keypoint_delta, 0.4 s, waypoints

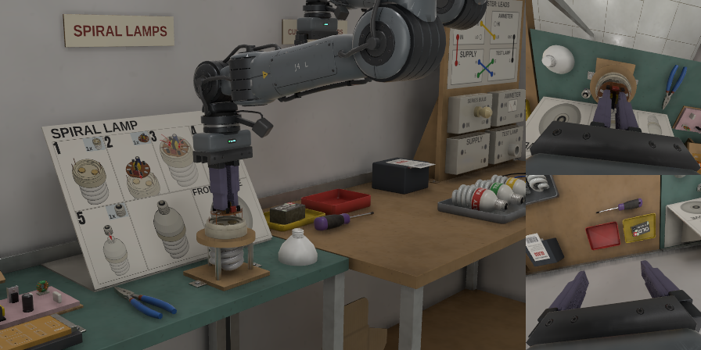R 128 77 1602, 0 100 0, -72 0 -70, 94. L -66 279 1132, 4 100 -4, -72 0 -69, 14. Base. Camera 415, 0 20 98, 100 0 0

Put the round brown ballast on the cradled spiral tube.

R500500500 L495515506511499493505500487
